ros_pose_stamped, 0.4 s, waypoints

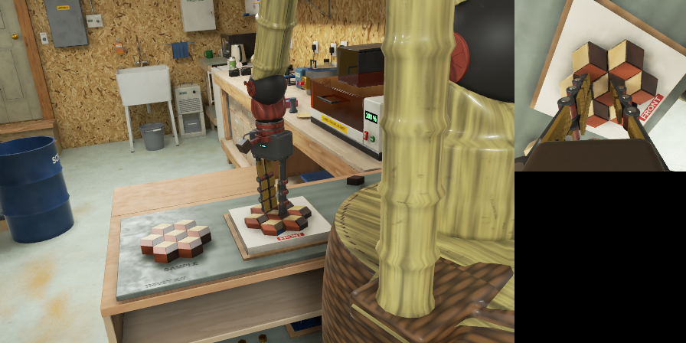R 543 -63 68, 0 -1 -100, -98 -21 0, 30. Base. Camera -221 449 499, 80 -49 -35, -55 -83 -7
pose: {position: {x: 0.5432, y: -0.0633, z: 0.0677}, orientation: {x: 0.777, y: -0.630, z: 0.001, w: 0.003}}
gripper: {position: 0.0297}
base: {forward: 0.0000, left: 0.0000, turn_left: 0.000}

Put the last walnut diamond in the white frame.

pose: {position: {x: 0.5444, y: -0.0685, z: 0.0800}, orientation: {x: 0.774, y: -0.633, z: 0.004, w: 0.001}}
base: {forward: 0.0000, left: 0.0001, turn_left: 0.000}
